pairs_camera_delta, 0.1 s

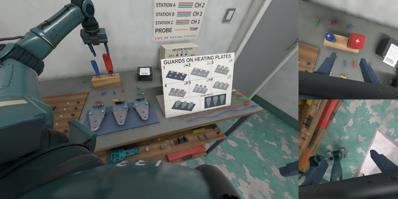R 434 222 257, 0 73 68, 87 34 -36, 110. L -276 -267 574, -9 46 88, 96 -20 20, 62. Base. Head 29 43. Camera 447, 0 -73 -68

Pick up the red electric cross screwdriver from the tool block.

R: position x=+0 y=+0 z=+0 | L: position x=+4 y=-18 z=+23 rotation rx=+0.5 ry=-0.3 rz=+0.3 | base forward=+0 left=+0 turn_left=+0.0
